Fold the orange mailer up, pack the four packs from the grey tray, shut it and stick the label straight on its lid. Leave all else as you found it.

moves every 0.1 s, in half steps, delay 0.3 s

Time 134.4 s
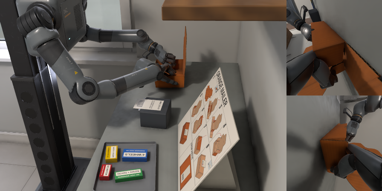C530 R528686602576565499505496600006t515537622i525561624m506560624r486543556e436643512 L535683654592540505496498600000t516463607i524448609m506455563r486458556e405643681

Rt504524489i499489496m500486493
R499500501
R500504503499502499500t504526488i499488495
R500508503497504497500t504525489i499488496
R499512501499502499500t504526488
R499516501t505529486i499486495m500484492
R500516500t504524489i499489496m500487494
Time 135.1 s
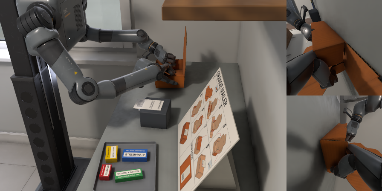C530 R529686601576565497506497600006t515537622i525560624m506560624r486542556e435644514 L536683654592540505496498600000t516463607i524448609m506455563r486458556e405643681

R500520500t505528487i499488495m500486493
R500524500t506531484i499487494m500484492
R500526500t507535481i499485494m500483491
Ri499485494
hold
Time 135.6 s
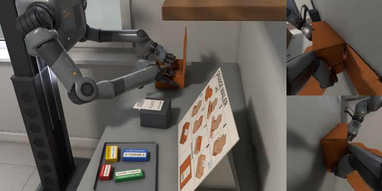C530 R528687601576564497507497600005t515537622i525559623m506558624r486543556e435644514 L535683654592539505496497600000t516463607i524448609m506455563r486458556e406643681

hold
R500530500t507533483i499487494m500485492
R500532500t506526488i499491496m500488494
Rt505520492i500494498m500491496 L503508503
Rt504517494i500496499m500493497
Rt504515495i500497499m500494498
Rt504513496i500497499m500495498
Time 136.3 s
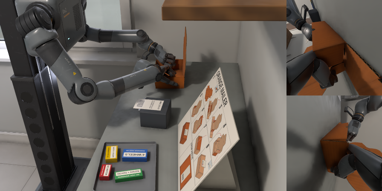C530 R529688602576564497507496600005t515536622i525559623m506558623r486543556e435644514 L535683654592539505496497600000t516463607i524448609m506455563r486458556e406643681

Rt503512496i500498499m500496498
Rt503511496
R500530497t504515495i500497499m500495498r500500501
R499518499t505526489i499491497m500489495r500499502
R500504500499498499500t507536482i499485494m500484492r500500502
R499498501504494498500t507536481m500483491r500500501
R499492501508490497500t507536481i499485494m500483491e523474470
R497488503511486497500e536460459
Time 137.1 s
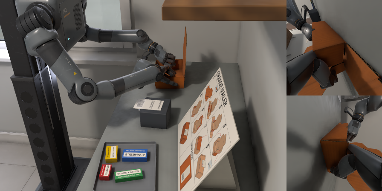C530 R528687602576565498506497600004t515537622i525558623m506558623r486542557e436644514 L535683654592539505496497600000t516463607i524448609m506455563r486458556e405643681

R500486497511486497500e540456458
R500492494r500500499e526468470 L501508499
R498494496504494496500e512480481
hold
Lt505479489
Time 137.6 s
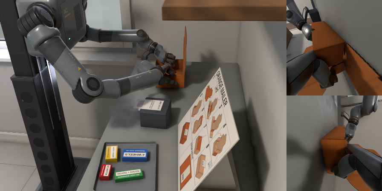C530 R529686601576565507499490600003t515537622i524557623m506557624r486543557e442637507 L535683654592540505496498600000t516463607i524448609m506455563r486458556e405643681

hold
hold
R493498510494504495500
R495504511484514496500 L500508503
R499510504487514496500
R501514499494508497500
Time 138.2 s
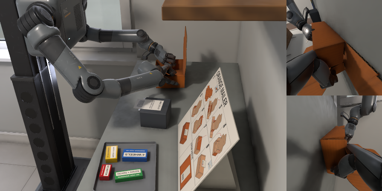C530 R529686601576565505500492600003t515538622i524557623m506557624r486543556e440639509 L536683654592540505496497600000t516464607i524448609m506455563r486458556e405643681

R501516496t507533482i499486494
R501520496t507533483i499487494
Rt507534482i499486494m500483490
R501520496t507535481
hold
